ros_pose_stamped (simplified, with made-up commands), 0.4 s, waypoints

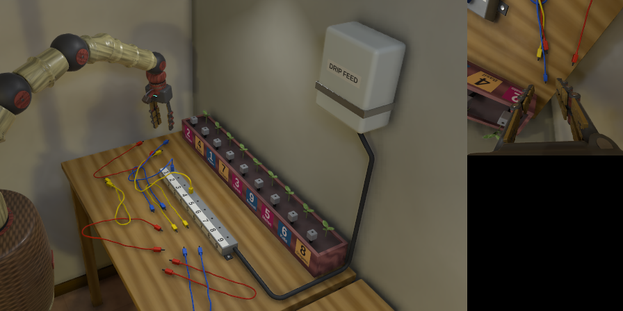R 662 542 104, 10 10 -99, -72 69 0, 51. Base. Camera 344 -1210 1141, 28 78 -56, 95 -31 3
pose: {position: {x: 0.6619, y: 0.5418, z: 0.1038}, orientation: {x: -0.394, y: 0.916, z: 0.026, w: 0.067}}
gripper: {position: 0.0505}
base: {forward: 0.0000, left: 0.0000, turn_left: 0.000}

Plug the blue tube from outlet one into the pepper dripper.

pose: {position: {x: 0.6565, y: 0.5374, z: 0.0208}, orientation: {x: -0.397, y: 0.915, z: 0.030, w: 0.065}}
gripper: {position: 0.0255}
base: {forward: 0.0001, left: -0.0001, turn_left: 0.000}
